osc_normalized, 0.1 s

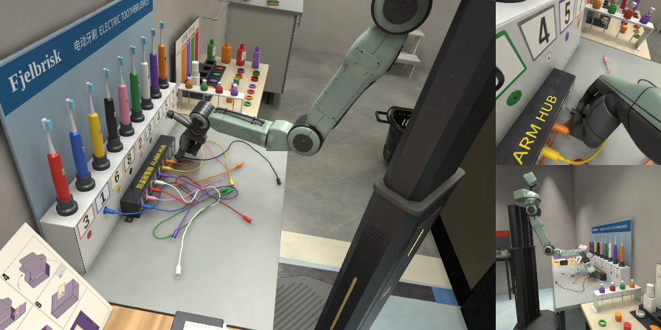R 614 221 22, 9 43 -90, 61 -73 -29, 0, tips 23 41 129, 25 67 131, 8 54 76, -13 52 67. Base. Camera -314 815 844, 55 -58 -60, -66 -75 11

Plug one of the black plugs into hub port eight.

[0.012, 0.016, -0.003, 0.000, 0.000, 0.000, 1.00, 0.000, 0.000, 0.000, 0.000, 0.000, 0.000, 0.000, 0.000, 0.000, 0.000, 0.000, 0.000, 0.000, 0.000, 0.000]
